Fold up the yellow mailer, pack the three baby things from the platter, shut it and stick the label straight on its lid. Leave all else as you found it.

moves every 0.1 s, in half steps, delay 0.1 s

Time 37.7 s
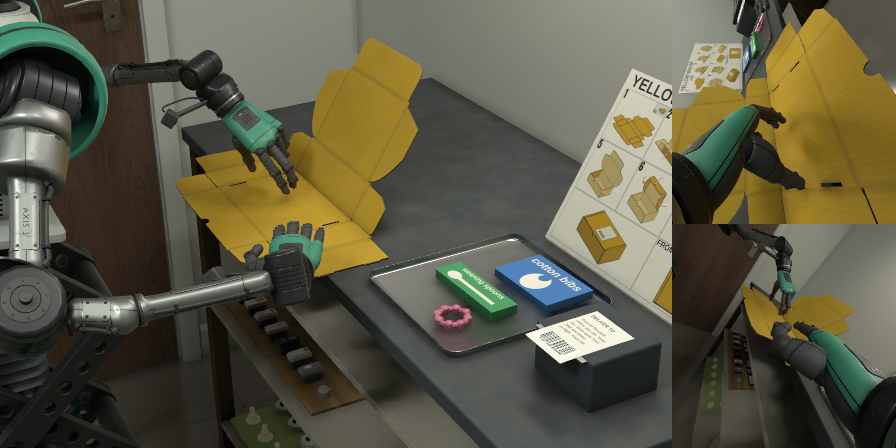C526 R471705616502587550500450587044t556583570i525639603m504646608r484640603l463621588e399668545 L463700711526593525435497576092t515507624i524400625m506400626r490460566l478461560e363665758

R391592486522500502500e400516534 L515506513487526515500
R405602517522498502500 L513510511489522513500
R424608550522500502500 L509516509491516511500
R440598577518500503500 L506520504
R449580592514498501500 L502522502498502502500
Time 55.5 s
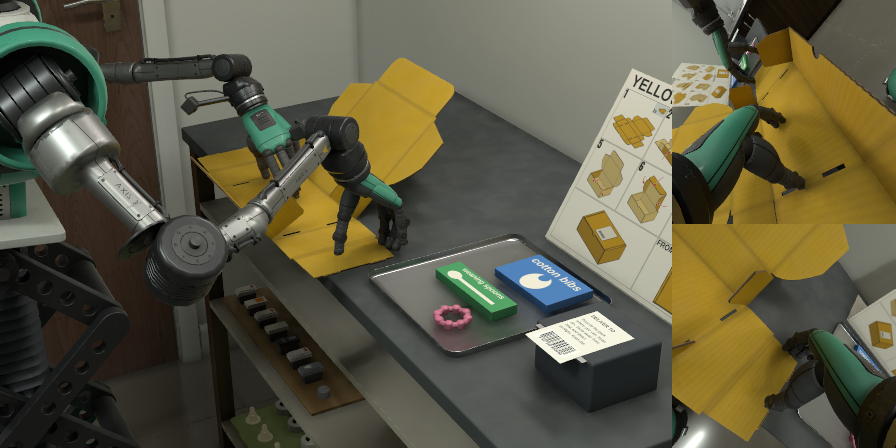C526 R502702648484598488577520561079t515500624i521594625m504594626r488595622l472594607e445666570 L466705713520598509452502587092t515507624i524399625m506399626r490460566l478461560e369664757

R505468465508464497500i500501500m500501500 L500524502t501499500
R505480458510454497500i500502500
R507490455510452497500i500502500 L500524502
R509494459510452497500 Lt502498501
R511496461510452497500
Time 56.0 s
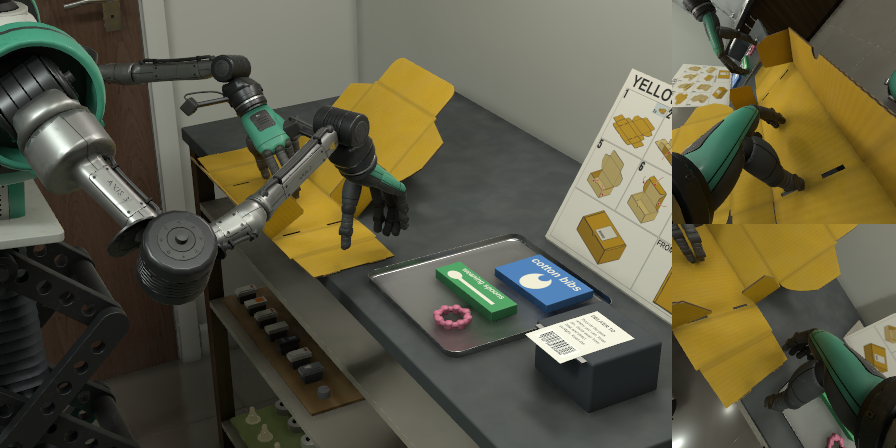C526 R503694640490599490555514582079t515500624i521593625m504594626r488595622l472594607e443660562 L466705713520598508452503588093t514508623i523400625m506399626r490460566l478461560e368664757

R513494465512452497500
R514496467512452499500
R516496471510452497500 Lt503497501
R518496475510452497500
R518494479510452497500
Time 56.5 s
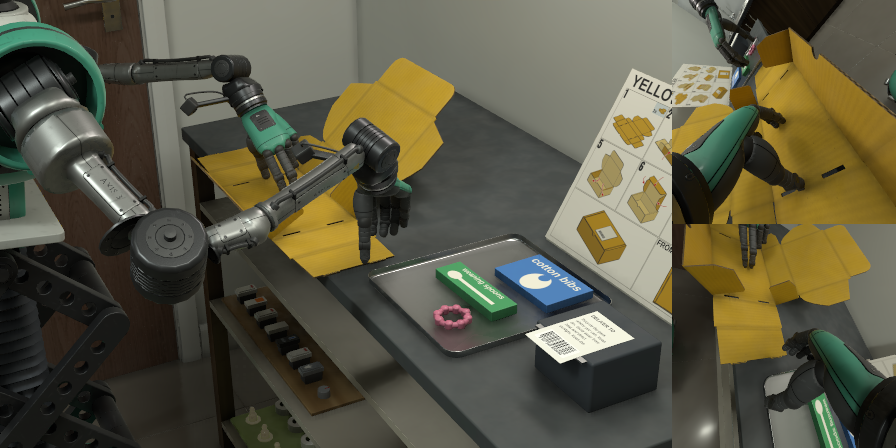C526 R506693631496600497516504599079t515500624i521594625m504594626r488595622l472594607e442657558 L466705713520598508452502588093t514508624i523400625m506399626r490460566l478461560e368664757

R517496483510452497500
R517496487510458497500 Lt503497502
R516498493508466497500
R510498497504480500500 Lt504497501
R504500500500492500500
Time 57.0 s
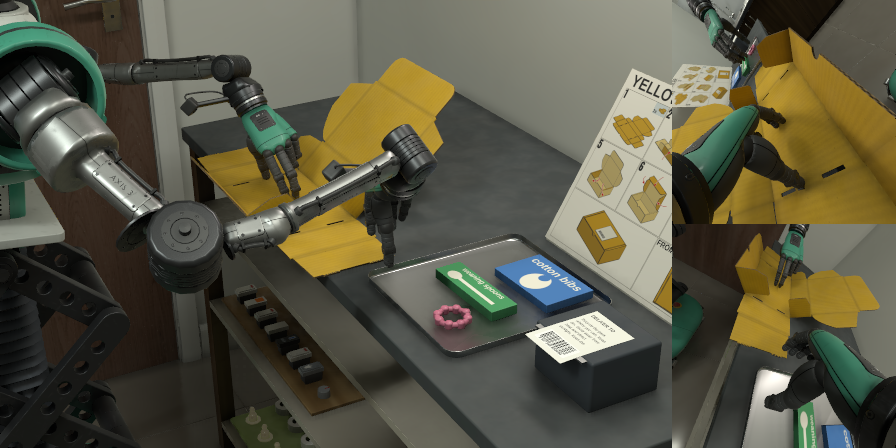C526 R509691627499600505478495597079t515500624i521594625m504594626r488595622l472594607e447657564 L466705713520598508452503588092t514507625i523400625m506399626r490460566l478461560e368664757

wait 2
Lt504497501
hold
R506504502
hold
Lt504496501i501500501
